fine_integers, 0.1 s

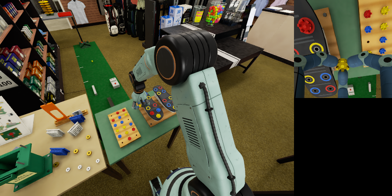R 488 77 165, -1 1 -100, 51 86 0, 19, tips 0 -18 131, 15 8 131, -15 8 131. Base. Camera 45 183 773, 62 -22 -76, -34 -94 0
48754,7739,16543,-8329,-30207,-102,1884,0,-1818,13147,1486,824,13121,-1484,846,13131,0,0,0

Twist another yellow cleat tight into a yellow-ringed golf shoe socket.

48107,3899,16534,-2378,-31247,-21,438,0,-1233,12756,707,405,12642,-600,322,12544,0,2,0
